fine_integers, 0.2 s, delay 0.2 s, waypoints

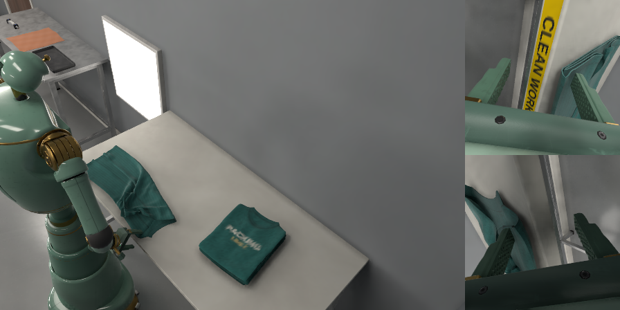R 196 -275 -10, 77 0 -64, -64 0 -77, 76. L 197 286 -10, 77 1 -64, 64 -1 77, 76. Base. Camera -231 -1263 1496, 53 50 -68, 72 -69 5
19560,-27490,-956,-17030,17015,-8018,7567,19703,28607,-1010,16999,16978,8125,7637,0,0,0

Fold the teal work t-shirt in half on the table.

19473,-27452,-1581,-17069,16875,-8057,7567,19710,28603,-1534,17055,16942,8128,7637,-24,4,-15
